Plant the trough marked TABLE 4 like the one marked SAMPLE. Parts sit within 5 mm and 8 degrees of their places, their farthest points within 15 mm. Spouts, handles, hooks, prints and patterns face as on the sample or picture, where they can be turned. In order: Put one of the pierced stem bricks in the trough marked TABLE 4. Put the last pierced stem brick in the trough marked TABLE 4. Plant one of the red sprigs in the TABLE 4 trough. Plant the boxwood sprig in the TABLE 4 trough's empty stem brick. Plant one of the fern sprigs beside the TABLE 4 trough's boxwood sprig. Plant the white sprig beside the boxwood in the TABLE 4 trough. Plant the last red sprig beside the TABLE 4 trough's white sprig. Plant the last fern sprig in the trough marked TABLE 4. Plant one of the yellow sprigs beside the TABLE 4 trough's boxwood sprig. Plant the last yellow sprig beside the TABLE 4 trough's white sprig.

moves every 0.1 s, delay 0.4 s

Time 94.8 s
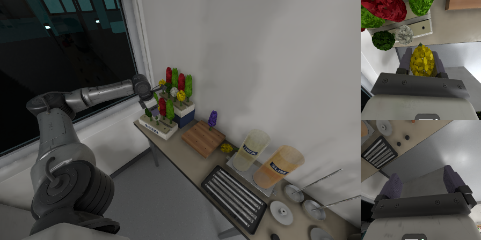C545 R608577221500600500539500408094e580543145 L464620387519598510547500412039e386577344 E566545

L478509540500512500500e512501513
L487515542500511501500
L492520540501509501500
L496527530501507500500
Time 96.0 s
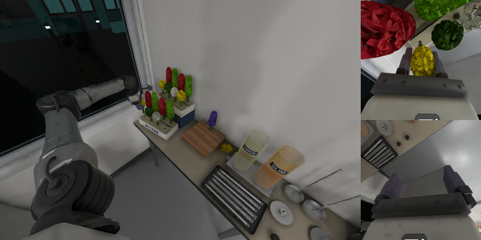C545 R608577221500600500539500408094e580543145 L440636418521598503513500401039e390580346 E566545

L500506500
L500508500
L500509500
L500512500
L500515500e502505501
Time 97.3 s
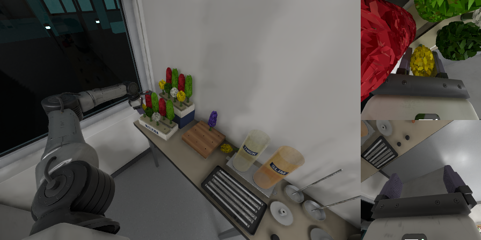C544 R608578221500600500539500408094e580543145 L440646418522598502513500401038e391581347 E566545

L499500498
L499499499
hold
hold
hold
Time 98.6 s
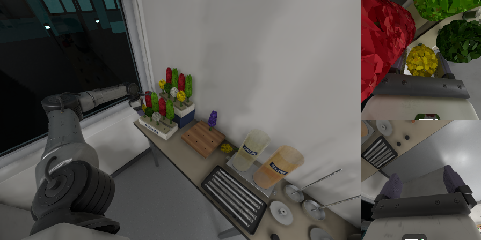C545 R608578221500600500539500408094e580543145 L440646418521598503513500401059e391581347 E566545

L508486489499501500500e495503495
L515490480
L523491469500502500500
L529492462500502500500
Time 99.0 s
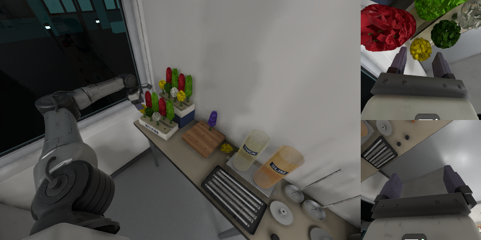C545 R608578221500600500539500408094e580543145 L440632418521598503513501401059e389579346 E566545

L533493459500503500500
L536495460500503500500e497501497
L540498463499503500500e504501504
L544501467499503500500e512500511
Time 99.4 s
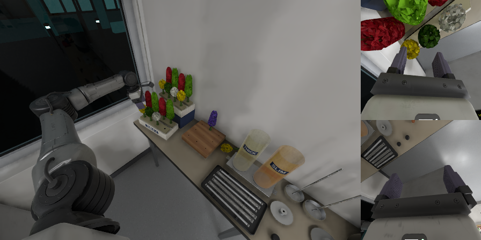C545 R608577221500600500539500408094e580543145 L446627410521598503511500401059e386579344 E566545

L547504472
L549506476500502499500
L550510479500503499500
L550512481500503500500
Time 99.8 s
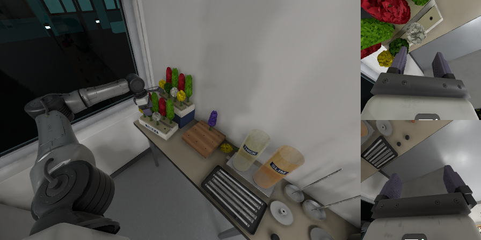C545 R608577221500600500539500408094e580543145 L460624393521598502507501400059e385579343 E566545

L550515484499503500500
L550516487500503500500
L550517488500502500500
L550518488500502499500
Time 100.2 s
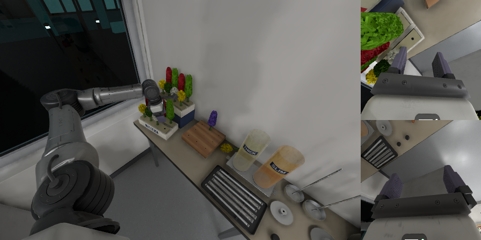C545 R608577221500600500539500408094e580543145 L480627381521598501504501400059e395577350 E566545

L550518489500503499500
L550518490500503500500e551499516
L551518491500502500500e553499512
L551517491500502499500e554499509
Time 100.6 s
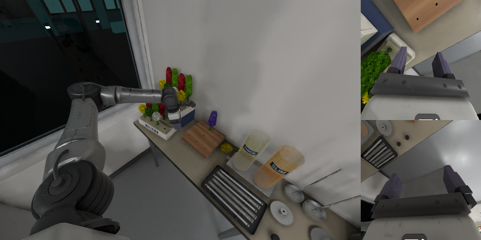C545 R608577221500600500539500408094e580543145 L502634374520598500500500400059e413576360 E566545

L550518490500503500500e554502505
L550517489500503500500
L550517489500502500500
L550517488500502499500
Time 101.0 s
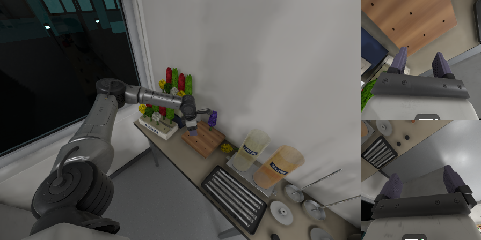C545 R608578221500600500539500408094e580543145 L523642370521598499496500400059e435576366 E566545

L550517487501503499500
L549517486501503500500
L545515487500502500500
L537514490500502500500
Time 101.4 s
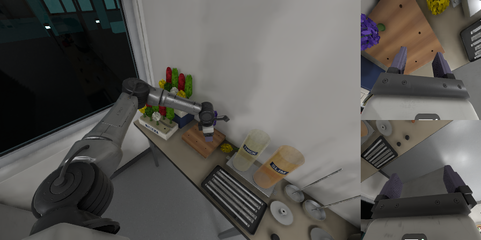C545 R608577221500600500539500408094e580543145 L545649365520598498492500400059e458577366 E566545

L523512494e525506490
L512509497e513503494
L504505500e506501497
hold
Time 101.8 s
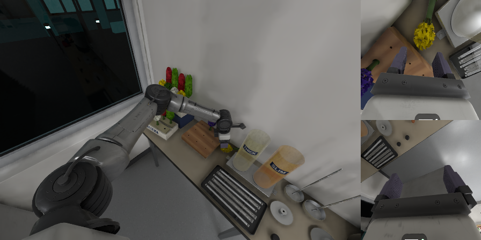C545 R608577221500600500539500408094e580543145 L565656358520598497489500401059e479582361 E566545

hold
hold
hold
L500500500
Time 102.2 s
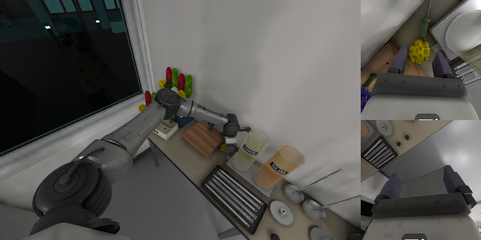C545 R608578221500600500539500408094e580543145 L572661356520598497487500401059e487585358 E566545

L500503500
L500510500500501500500
L500517500
L499521500
L499520500
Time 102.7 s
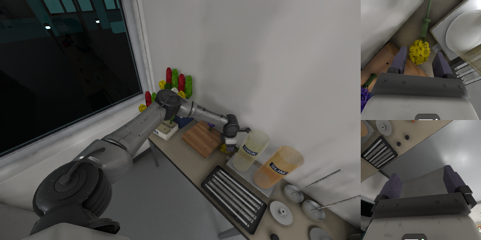C545 R608578221500600500539500408094e580544145 L572661357520598498487500401059e487585358 E566545

L500515500
L500510500500500500460
L500505500500500500460
L500502500500500500460
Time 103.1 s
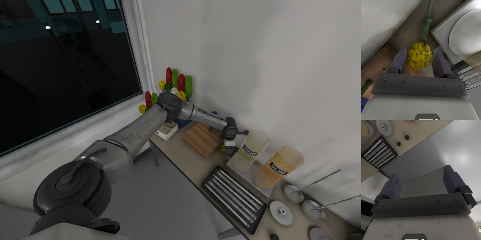C545 R608578221500600500539500408094e580544145 L572668357520598497487500401059e488589357 E566545

hold
L500500500500500500460
L500500500500500500490
L500500500500500500490
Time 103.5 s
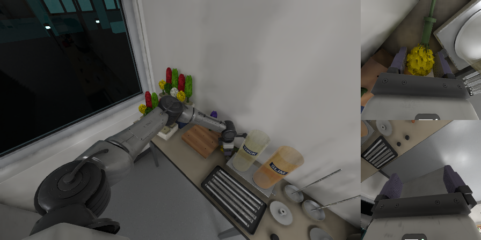C545 R608578221500600500539500408094e580544145 L572672357520598497486500401059e489591356 E566545

L500500500500500500490
L500500500500500500490
L500500500500500500490
L500500500500500500490
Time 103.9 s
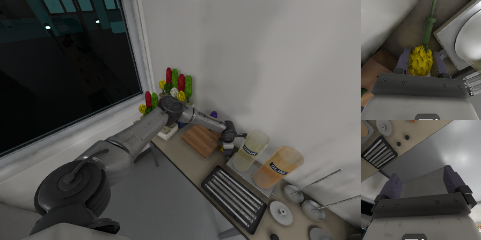C545 R608578221500600500539500408094e580544145 L572672357520598497486500401044e489591356 E566545

L500500500500500500490
hold
hold
L500491500
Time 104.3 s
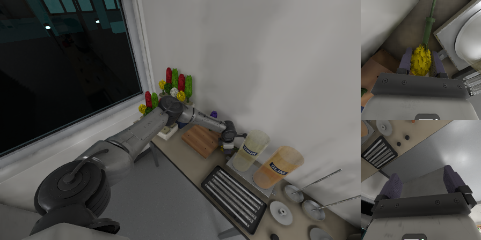C545 R608578221500600500539500408094e580544145 L572672357520598497486500401038e489591356 E566545

L499481500500501500500
L496471501500505501500
L491466502500511502500e489480508
L479467505502514503500
L467471509505515505500
L455478512509514506500
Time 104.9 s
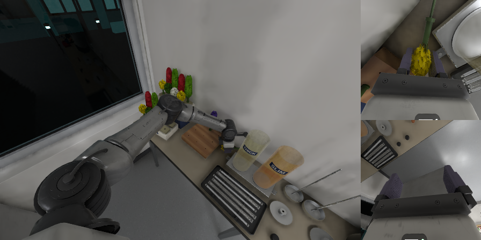C545 R608578221500600500539500408094e580544145 L572669357520598497486500401037e488590357 E566545

L449482513511513506500
L447485513513512506500
L446486514514512507500
L446486513514511507500
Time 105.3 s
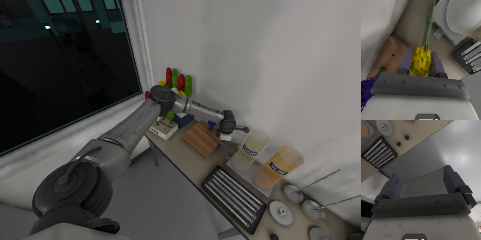C545 R608578221500600500539500408094e580543145 L563655359516599498468503405037e479581361 E566545

Re499500500 L447486512514510507500e455491502
L447485511515509508500
L447485511515509508500
L448486510515509509500
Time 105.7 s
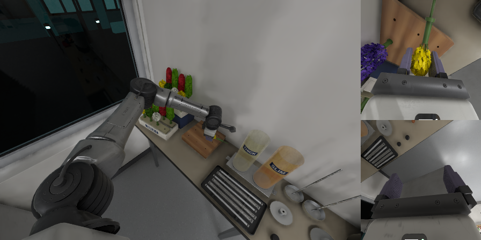C545 R608578221500600500539500408094e580543145 L541648365509599514450517415037e460576366 E566545

L449486510515508510500
L452486509515507511500
L454487508514507512500
L459489508514507512500
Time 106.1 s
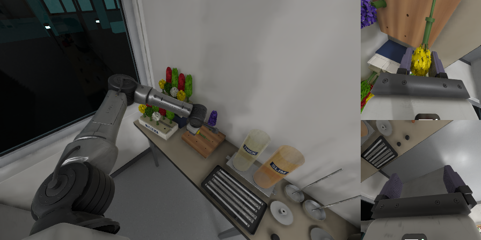C545 R608577221500600500539500408094e580543145 L519641370503594534437528428037e441573366 E566545

L464491508514507512500
L470492508513507512500
L475493508513507512500
L480495510513507512500
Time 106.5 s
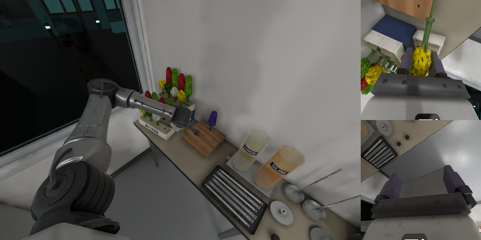C545 R608577221500600500539500408094e580543145 L498635374495584554425532443037e423575363 E566545

L484497511513506513500
L488497513514506513500
L491498513514506512500
L494499514513507512500
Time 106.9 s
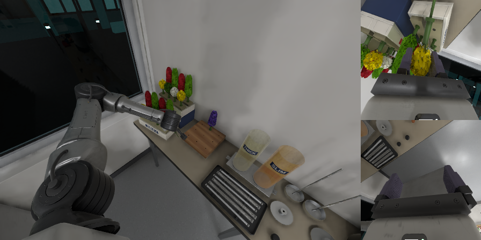C545 R608577221500600500539500408094e580543145 L485631378488570570414528457037e413577360 E566545

L495499514513507512500
L496499514513506512500
L497500514513506512500
L498501512512506511500
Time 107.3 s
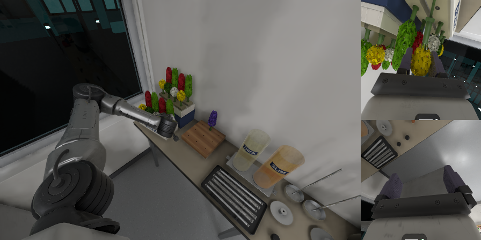C545 R608577221500600500539500408094e580543145 L479630384484552584406519471037e411578359 E566545

L498503509509505508500
L499506506505503505500
L499507503503501502500
L500505501501500501500
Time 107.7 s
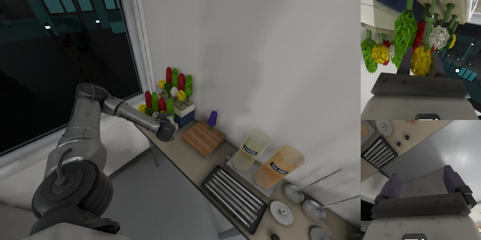C545 R608577221500600500539500408094e580543145 L478630390485531594402507482037e413578360 E566545

hold
hold
hold
L500501500
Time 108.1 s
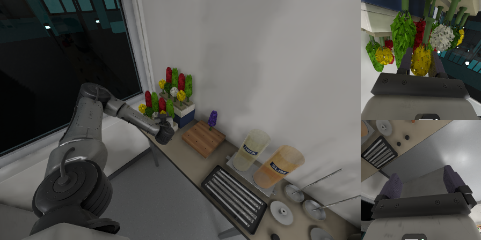C545 R608577221500600500539500408094e580543145 L477632393488521597401500488037e415578361 E566545

L500504500
L500506500
L500506500
L500505500
L500506500
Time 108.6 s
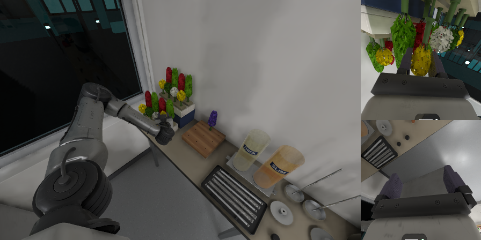C545 R608577221500600500539500408094e580543145 L477632393488521597401500488037e415579361 E566545

L500500499
L500499499
hold
hold
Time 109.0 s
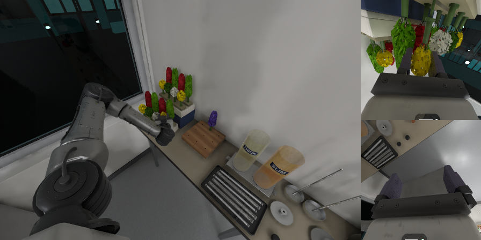C544 R608577221500600500539500408094e580543145 L477634393488520597401500487037e417579361 E566545

hold
hold
L500497499
L500495500
hold
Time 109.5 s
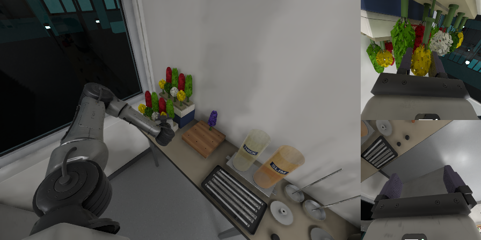C545 R608577221500600500539500408094e580543145 L477634393488521597401499488037e417579361 E566545

hold
hold
L501500498
L501501497
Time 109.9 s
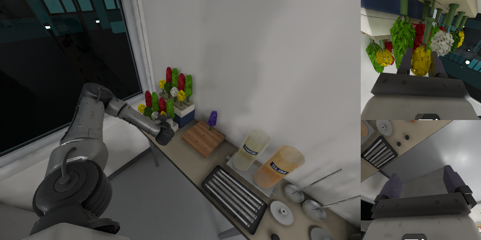C545 R608577221500600500539500408094e580543145 L477633393488521597401499488037e416579361 E566545

L502502496
L502505496
L501506497
L501507498
L501506498
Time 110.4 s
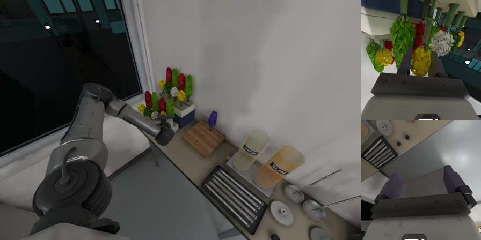C544 R608577221500600500539500408094e580543145 L477633392488520597401499487037e416579361 E566545

hold
L500501498499500500500
hold
hold
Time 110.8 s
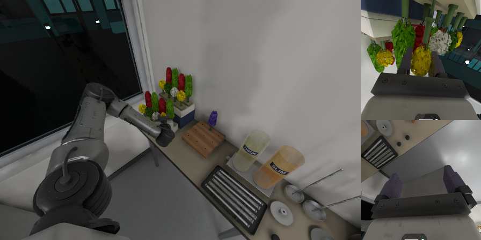C544 R608577221500600500539500408094e580543145 L477634392488519597401500487037e417579361 E566545

hold
hold
hold
L500498498498500499500
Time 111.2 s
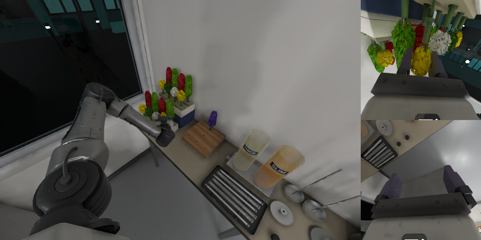C545 R608577221500600500539500408094e580543145 L477634392487519597401499487037e418579361 E566545

L500496498
hold
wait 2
L501499500
L501499501
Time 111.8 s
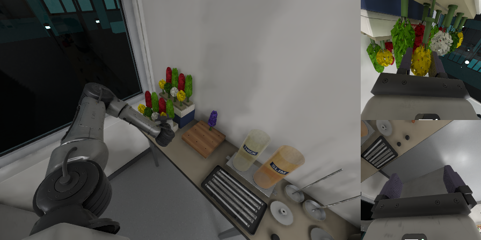C544 R608577221500600500539500408094e580543145 L477634392487520597401500487037e417579361 E566545

L501500502
L501503502
L501505501
L500506500
L500500500
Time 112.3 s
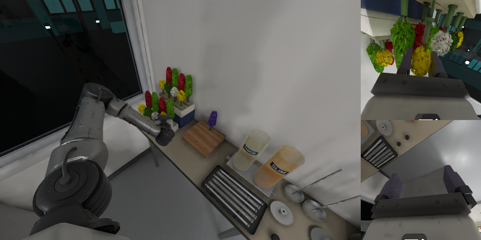C545 R608577221500600500539500408094e580543145 L477633392487521597401499487037e416579361 E566545

hold
hold
hold
hold
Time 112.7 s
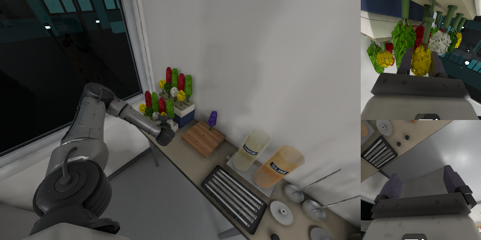C544 R608577221500600500539500408094e580543145 L478635393488521597401500487037e417579361 E566545

hold
hold
L499504500
L499509500
L499514501
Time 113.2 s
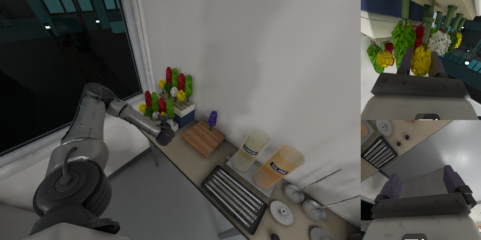C545 R608577221500600500539500408094e580543145 L478634393488521597401500487037e417579361 E566545

L499517500
L499519499
L499519498499501500500
L498519498
L498517498
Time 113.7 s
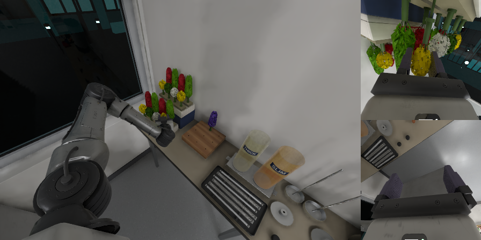C544 R608578221500600500539500408094e580543145 L477636393487520597401500487037e418579361 E566545

L498514498
L499510498
hold
hold
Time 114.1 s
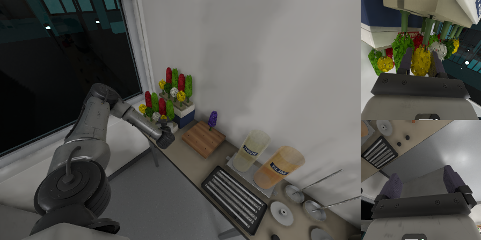C544 R608578221500600500539500408094e580543145 L477641393488520597401500488037e421580362 E566545

L499511498
L499514498
L499514498
hold
hold
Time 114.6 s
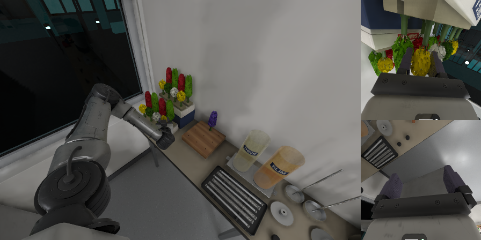C544 R608577221500600500539500408094e580543145 L477642393488519597401501488037e422581362 E566545

hold
L499510498
L499512498
L499512498
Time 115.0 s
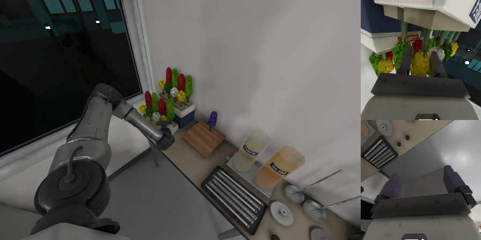C544 R608577221500600500539500408094e580543145 L477644393488519597401500488037e423581363 E566545

hold
hold
hold
L499504498498500500524
L499500498
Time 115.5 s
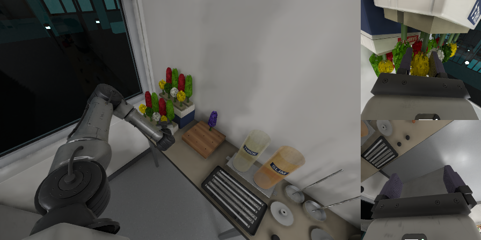C544 R608577221500600500539500408094e580543145 L477645393488519597401500488037e424582363 E566545

L499499498
hold
hold
L500500500
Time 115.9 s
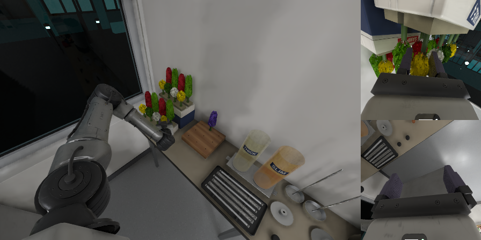C544 R608577221500600500539500408094e580543145 L477645393488520597401501488037e424581363 E566545

hold
hold
hold
L501498492
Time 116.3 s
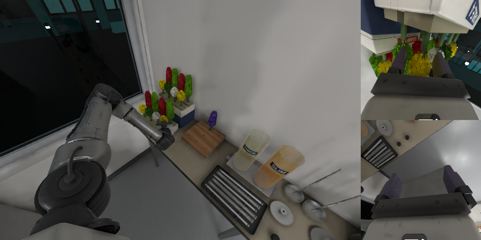C545 R608577221500600500539500408094e580543145 L477645393488521597401500488061e423581363 E566545

L502497483
L504496475
L504495472
L500494478
